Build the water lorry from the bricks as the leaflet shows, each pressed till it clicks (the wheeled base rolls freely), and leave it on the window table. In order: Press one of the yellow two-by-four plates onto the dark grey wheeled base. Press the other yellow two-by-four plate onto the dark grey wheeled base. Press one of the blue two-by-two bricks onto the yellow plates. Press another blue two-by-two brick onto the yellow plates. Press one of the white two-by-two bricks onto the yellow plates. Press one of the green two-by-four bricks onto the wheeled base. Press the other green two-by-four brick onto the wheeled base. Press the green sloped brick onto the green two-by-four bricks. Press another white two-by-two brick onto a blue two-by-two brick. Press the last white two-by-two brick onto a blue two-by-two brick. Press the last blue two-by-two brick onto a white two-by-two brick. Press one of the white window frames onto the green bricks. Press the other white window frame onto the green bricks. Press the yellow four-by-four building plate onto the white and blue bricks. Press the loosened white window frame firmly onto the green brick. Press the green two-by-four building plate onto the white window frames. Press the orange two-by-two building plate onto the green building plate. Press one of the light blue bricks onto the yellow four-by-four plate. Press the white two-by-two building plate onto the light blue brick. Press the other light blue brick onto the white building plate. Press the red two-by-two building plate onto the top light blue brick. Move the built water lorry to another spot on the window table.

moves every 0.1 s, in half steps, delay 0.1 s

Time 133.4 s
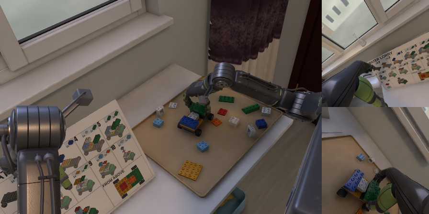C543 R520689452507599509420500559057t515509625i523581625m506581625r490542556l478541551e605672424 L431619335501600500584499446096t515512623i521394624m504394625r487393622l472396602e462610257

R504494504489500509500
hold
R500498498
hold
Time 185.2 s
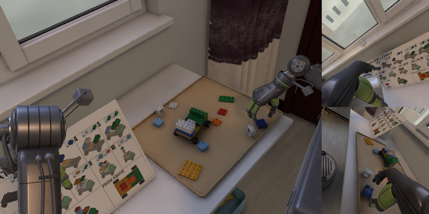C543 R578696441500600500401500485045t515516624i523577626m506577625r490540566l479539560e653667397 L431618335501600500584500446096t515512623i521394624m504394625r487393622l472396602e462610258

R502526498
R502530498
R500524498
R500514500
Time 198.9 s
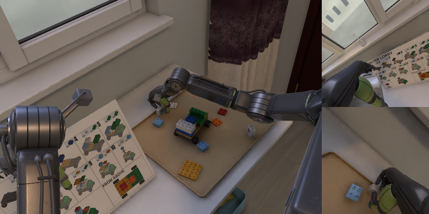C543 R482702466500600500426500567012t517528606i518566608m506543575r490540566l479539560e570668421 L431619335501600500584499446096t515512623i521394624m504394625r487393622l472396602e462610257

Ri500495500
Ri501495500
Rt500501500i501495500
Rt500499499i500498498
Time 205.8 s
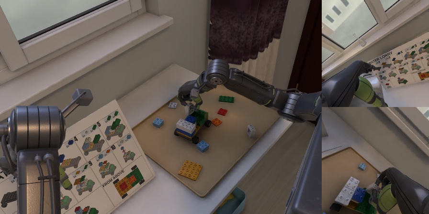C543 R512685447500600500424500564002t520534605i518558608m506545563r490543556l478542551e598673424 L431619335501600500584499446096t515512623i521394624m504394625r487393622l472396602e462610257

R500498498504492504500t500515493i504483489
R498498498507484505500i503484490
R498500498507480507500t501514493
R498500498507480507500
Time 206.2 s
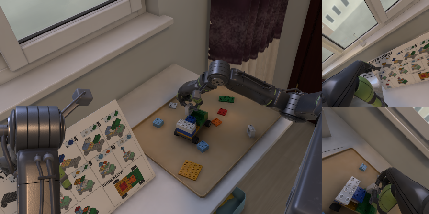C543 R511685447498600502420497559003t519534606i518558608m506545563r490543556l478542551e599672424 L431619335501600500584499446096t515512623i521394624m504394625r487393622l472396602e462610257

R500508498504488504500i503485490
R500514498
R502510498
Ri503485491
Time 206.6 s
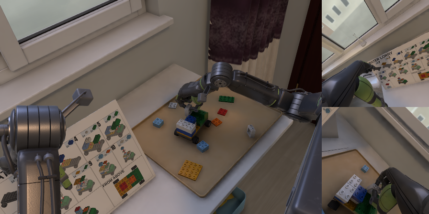C543 R510687447495600505415493551003t518534606i518558608m506545563r490543556l478542551e602673423 L431619335501600500584499446096t515512623i521394624m504394625r487393622l472396602e462610257

R502498500t501513494
hold
Rt501513493
R506500497498508500500
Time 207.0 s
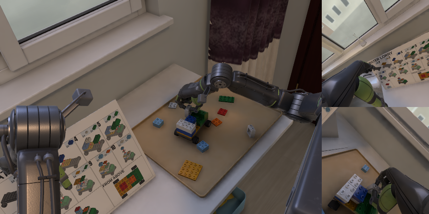C543 R510688447494600505415493552003t518534606i519558608m506545563r490543556l478542551e603673423 L431619335501600500584499446096t515512623i521394624m504394625r487393622l472396602e462610257

R508502497496514498500
R506500497498510498500
R504500500
R502502500500500500500
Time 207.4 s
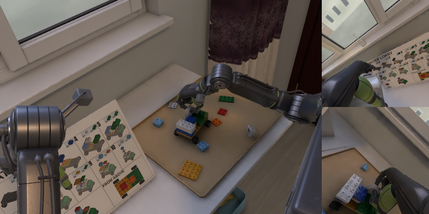C543 R511688447495600504418494557003t518534606i519558608m506545563r490543556l478542551e602674423 L431619335501600500584499446096t515512623i521394624m504394625r487393622l472396602e462610257

R502504502
R500504502
hold
R502502498500498500500
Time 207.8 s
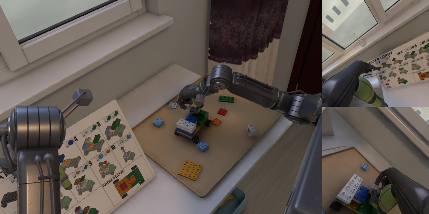C543 R511689448495600504418494557003t518534606i519558608m506545563r490543556l478542551e602674422 L431619335501600500584499446096t515512623i521394624m504394625r487393622l472396602e462610257

R504502498
R502502500500502500500
R500504500500504500500
R500506500
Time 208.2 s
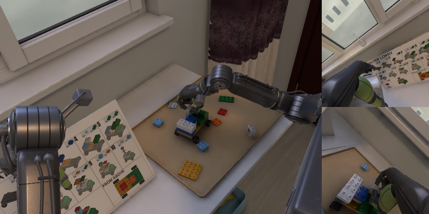C543 R511689447495600504418494557003t518534605i519558608m506545563r490543556l478542551e602674422 L431619335501600500584499446096t515512623i521394624m504394625r487393622l472396602e462610257

R502508500500498498500
R504510498
R504510500
hold
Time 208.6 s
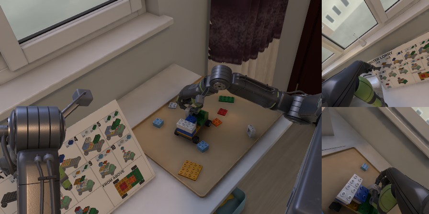C543 R511689447495600504418494557002t518534605i519558607m506545563r490543556l478542551e602674422 L431619335501600500584500446096t515512623i521394624m504394625r487393622l472396602e462610258

Rt502512495
hold
hold
hold
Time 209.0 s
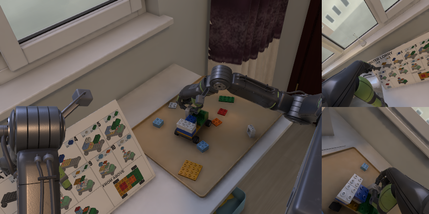C543 R511689448495600504418494557002t518534605i519558607m506545563r490543556l478542551e602674422 L431619335501600500584499446096t515512623i521394624m504394625r487393622l472396602e462610258

hold
R504506498t501506498i501492496
R504504498t499500500i500499500
R502504500t500498500i500502500
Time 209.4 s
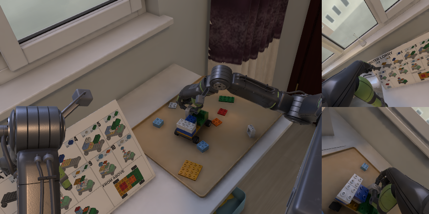C543 R511689447495600504418494557003t519534605i519558607m506545563r490543556l478542551e602674422 L431619335501600500584499446096t515512623i521394624m504394625r487393622l472396602e462610258

R502502500t500495500i500503500
R504492500t500496500
R504480500
R502472500t500500501i499502500m500499503r500498502l500499502
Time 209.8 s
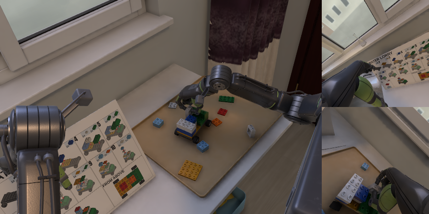C543 R511689447496600503418495557008t518530605i519562608m506545563r490543556l478542551e602674422 L431619335501600500584499446096t515512623i521394624m504394625r487393622l472396602e462610258

R500472498i499502500m500499506r500499504l500499503
R500482498t499500501r500497505l501498506
Ri499501500m500500506r500499506l500500504
Rm500500506l500500502
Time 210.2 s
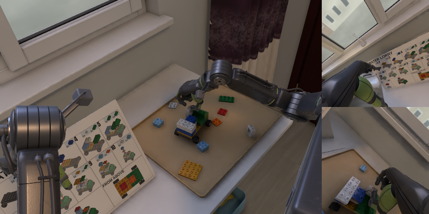C543 R511684447496600504418494557009t518530606i518564608m506544568r490541559l478540554e601672424 L431619335501600500584499446096t515512623i521394624m504394625r487393622l472396602e462610257

Rr500500504l500500502
Rt500505500i501495500m500500503r500500503l501499504
R502500500498500498500
R504500502496500496500
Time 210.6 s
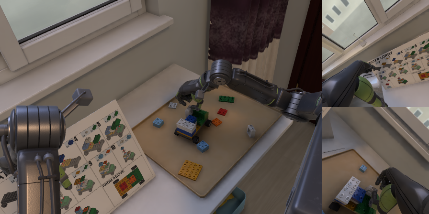C543 R511684447496600504418495557008t517530606i518563608m506544573r490540565l478540558e601672424 L431619335501600500584499446096t515512623i521394624m504394625r487393622l472396602e462610257

R504500502495500494500i500495500r500500501
R502502502495500494500i500495500
R502506500t500501500i500495500
R502508500t500502500i501495500
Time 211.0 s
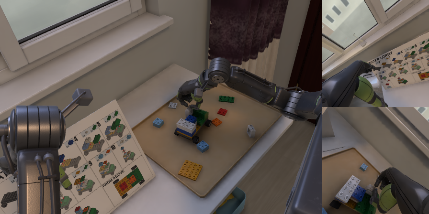C543 R512685448500600500418500557000t518535606i519557608m506544574r490540566l479539560e599672425 L431619335501600500584499446096t515512623i521394624m504394625r487393622l472396602e462610257

R502510500t500503501i501496500
R502514500t500499500i500499500
R504522498t501507496i501494496m500500499r500500498l500500498
R504528498t502514492i503488492m500500497r500500497
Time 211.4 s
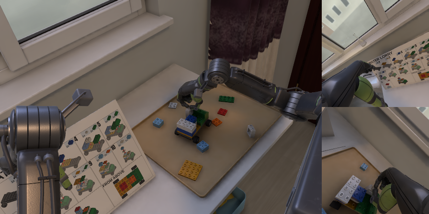C543 R511686448499600500418499557000t518536606i519553607m507544574r490540566l479539560e600672424 L431618334501600500584500446096t515512623i521394624m504394625r487393622l472396602e462610257

Rt503519489i504484489l501500497
Rm500500497r500500497
R504514500m500500497r500500497l501501497
R504504498m500500497
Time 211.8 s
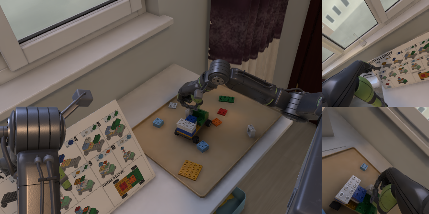C543 R511687448498600501418498558000t518536605i519553606m507544571r490540563l479539557e600672424 L431618334501600500584500446096t515512623i521394624m504394625r487393622l472396602e462610258

R504496498m500500497r500500497l500500498
R504490498m500500497r500500497l500500498
R504488500
Rt502514491i503487491m500500497r500501497l500501498
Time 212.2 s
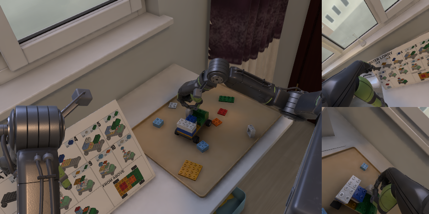C543 R511686448500600500418500557000t518537606i519552607m507544567r490540560l479540555e599672425 L431619335501600500584499446096t515512623i521394624m504394625r487393622l472396602e462610258

R504496498t501510494i502491494m500500497l500501498
R502498498t501508496i501493496l500501498
Rm500501498r499501499l500501498
Rt501508495
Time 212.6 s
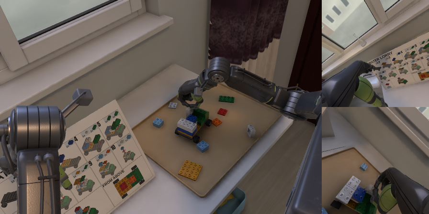C543 R512685448500600500418500557000t517537606i519552607m507544564r490541557l478541552e599671425 L431618335501600500584500446096t515512623i521394624m504394625r487393622l472396602e462610257

hold
Rr500502499
R504498500
hold
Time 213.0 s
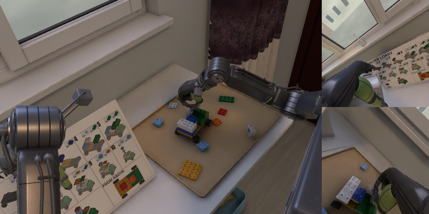C543 R512685448500600500418500557000t517537606i519553607m507545563r490542556l478542551e599671425 L431619335501600500584499446096t515512623i521394624m504394625r487393622l472396602e462610257

R504498502
R504500502
R502504500
R502510500
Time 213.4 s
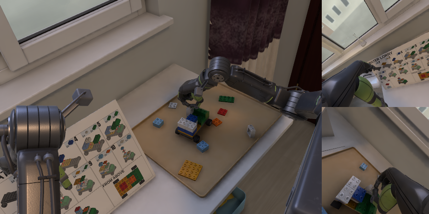C543 R512685449500600500418500557000t517537606i519553607m507545563r490543556l478542551e600671425 L431619335501600500584499446096t515512623i521394624m504394625r487393622l472396602e462610257

R502514498
R502516498i502492495
R502522498t502511494i502490494
R504528500t502513493i502489494
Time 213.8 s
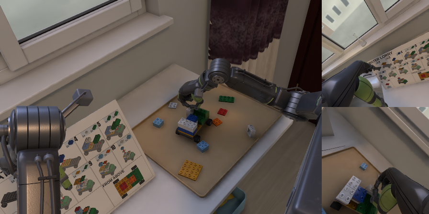C543 R512686449499600500418499557000t518537605i519553606m507545563r490543556l478542551e600672424 L431618334501600500584500446096t515512623i521394624m504394625r487393622l472396602e462610257

R504530500t502515493i503487493
R504528498t502517491i503485491
R504516498t502518490i503484490
R504504500
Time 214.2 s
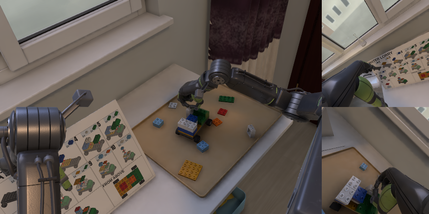C543 R512687449498600501418498558000t517536605i519553606m507545563r490543556l478542551e600672424 L431618334501600501584500446096t515512623i521394624m504394625r487393622l472396602e462610258

R504496500
R504490498
R504490498
R504492498t503514491i502488492
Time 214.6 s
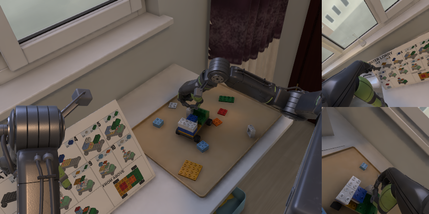C543 R512686449500600500418500557000t516537606i519552607m507545563r490543556l478542551e600672425 L431619335501600500584499446096t515512623i521394624m504394625r487393622l472396602e462610258

Rt505512494i501492496m500500499r500501499l500501499
Rt504508497i501494497
Rt504510496i501492496r500500499l500501500
Rt505512494i502490494r500499500l500499501
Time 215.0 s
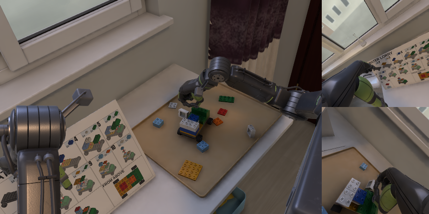C543 R512685448500600500418500557000t514540605i520549606m507545562r490544555l478542550e600671425 L431618335501600500584500446096t515512623i521394624m504394625r487393622l472396602e462610257

Rt505514492i502489492m500500501
R500498500t506515491i503488491r500500501
R496496502500494500500t505509496i502495495m500500502r500499502l501500501
R491496505500482500500t504496499i499508499m500498507r500499503l501498506
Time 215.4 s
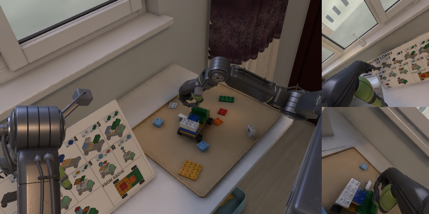C543 R512685449500600500418500557000t514540605i520549607m507545563r490543556l478542551e600671425 L431619335501600500584499446096t515512623i521394624m504394625r487393622l472396602e462610257

R487502509500464502500t503488501i498518501m500497508r500497507l501499506
R487508509500450502500t502487502i498518502m499499509r500498508l501498507
R489510509500442500500t500488503
R489510507500438500500t500495501m500501504r500500504
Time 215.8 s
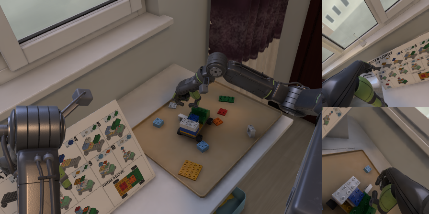C543 R509687451500600500404500529009t517530606i518566608m506543572r490540563l479540558e599669427 L431619335501600500584499446096t515512623i521394624m504394625r487393622l472396602e462610257

R489508507500438502500i500501500l500500501
R489508507500436502500i500499499m500500501
R489508507500436502500i500499500
R491510505500436502500
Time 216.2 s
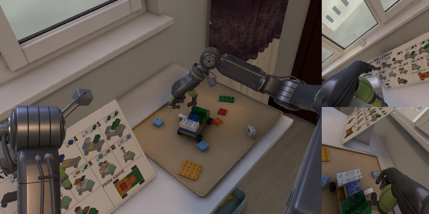C543 R506689453500600500402500482014t517527607i518568608m506543574r490540566l479539559e595664431 L431619335501600500584499446096t515512623i521394624m504394625r487393622l472396602e462610257

R491512505500436502500
R491514505502436500500
R491516505502438500500
R492518505500444500500
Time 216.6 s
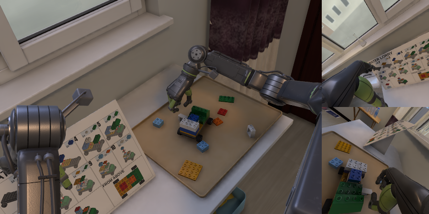C543 R504693454500600500422500438014t517527607i517567608m506543574r490540566l479539559e584659432 L431619335501600500584499446096t515512623i521394624m504394625r487393622l472396602e462610257

R496522502500462502500
R500524500502482502500
R502516500502494500500
hold
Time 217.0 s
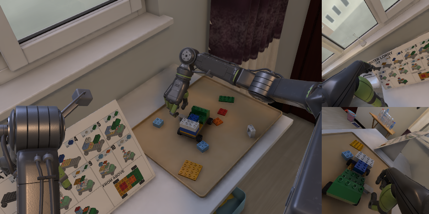C543 R502698455500600500439500421014t517527607i517567608m506543574r490540566l479539559e574655432 L431619335501600500584499446096t515512623i521394624m504394625r487393622l472396602e462610257

hold
hold
R502512500
R502524500
R502528500
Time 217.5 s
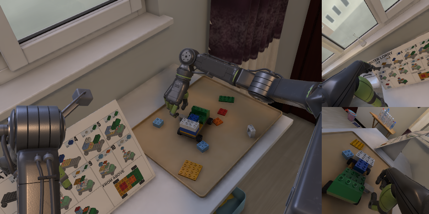C543 R502699455500600500439500421014t517527607i517567608m506543574r490540566l479539559e573655432 L431619335501600500584499446096t515512623i521394624m504394625r487393622l472396602e462610257

R502524500
R502514498
hold
hold
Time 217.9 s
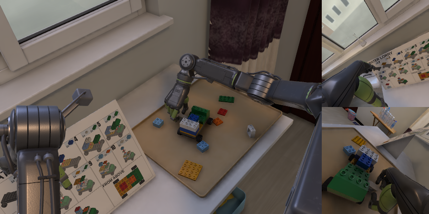C543 R503704455500600500439500421014t517527607i517567608m506543574r490540566l479539559e572656431 L431619335501600500584499446096t515512623i521394624m504394625r487393622l472396602e462610257

hold
Rt500505500i500495500
hold
Ri500495500
Ri501494500
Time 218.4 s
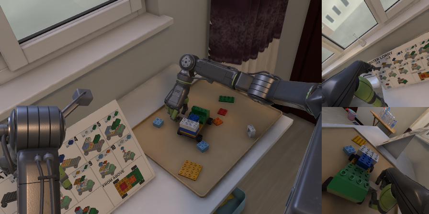C543 R502705455500600500439500421009t517530607i518564608m506543574r490540566l479539559e573656431 L431619335501600500584499446096t515512623i521394624m504394625r487393622l472396602e462610257

Ri501494500
Rt501498500i501494500
Rt500499499i500499499
Rt501504497i501497497m500500498r500500498l500500499
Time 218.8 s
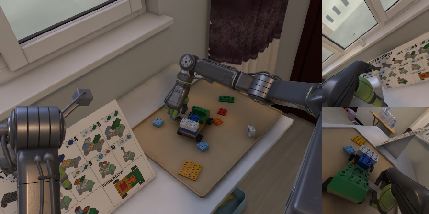C543 R502704455500600500439500421005t517531607i518559609m506543574r490540566l479539559e573656431 L431619335501600500584499446096t515512623i521394624m504394625r487393622l472396602e462610257

Rt501508496i501495496m500500497r500500497l501500497
Rm500500497
Rt500507497i501492496m500500497r500500497
Ri501491496m500500497r500500497l501500498
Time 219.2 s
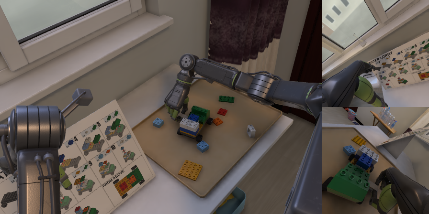C543 R503704455500600500439500421004t518533606i519559608m506543572r490540563l479539557e573656431 L431619335501600500584499446096t515512623i521394624m504394625r487393622l472396602e462610257

Rm500500497l500500498
R502496498t500506497m500500497r500500497l500500498
R502492498m500500497r500500497l500500498
R502488500
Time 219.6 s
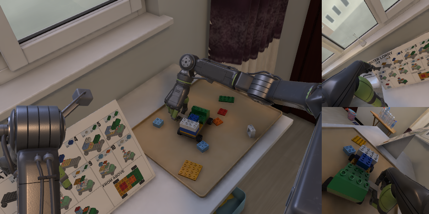C543 R502704455500600500439500421004t518533606i518559608m506543568r491540560l479539555e573656431 L431619335501600500584499446096t515512623i521394624m504394625r487393622l472396602e462610257

R502480500m500500497r500501498l500501498
R502470498
R502452498
R502432498m500501498r499501499l500501499
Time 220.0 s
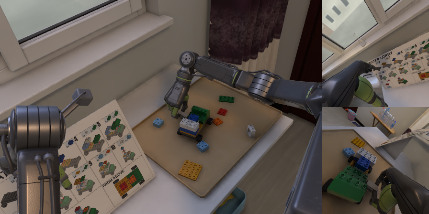C543 R503700455500600500439500421004t518533606i518559608m506543565r491541558l479540553e573655431 L431619335501600500584499446096t515512623i521394624m504394625r487393622l472396602e462610257

R504422502502500502500
R507424505505504508500
R514440515509508513500m500501500r500501499l500501499
R525466529514510519500
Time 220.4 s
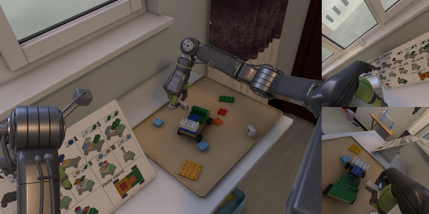C543 R503685456497600502438500422004t518533606i518559608m506544563r490541557l478541552e575652434 L431619335501600500584499446096t515512623i521394624m504394625r487393622l472396602e462610257

R530490539519514522500
R531504541521516524500
R528510537521514524500
R528516533523514524500
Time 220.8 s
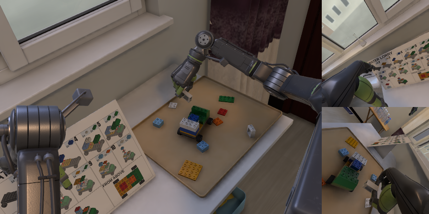C543 R508681464483597517430500428004t518533606i518559608m506545563r490542556l478542551e589655436 L431618335501600500584499446096t515512623i521394624m504394625r487393622l472396602e462610257

R526518531525516521500
R525518529525516521500
R526520531525516521500
R526522531526514521500
